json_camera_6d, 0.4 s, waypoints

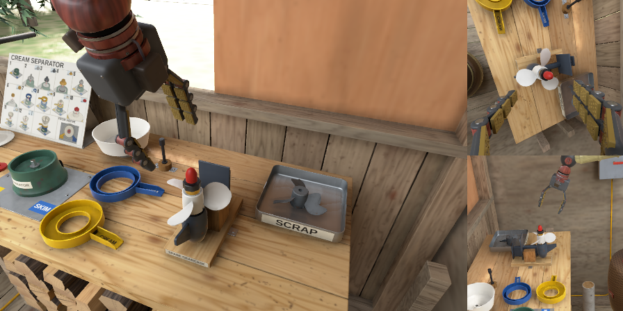R -110 -30 472, 13 56 82, 47 -77 44, 95. Camera 579, 3 -83 -55
{"arm": {"position": [-0.110, -0.030, 0.472], "rotation": [-0.874, -0.323, 0.362, 0.467, -0.765, 0.443], "gripper": 0.095}}

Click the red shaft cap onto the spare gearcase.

{"done": true}
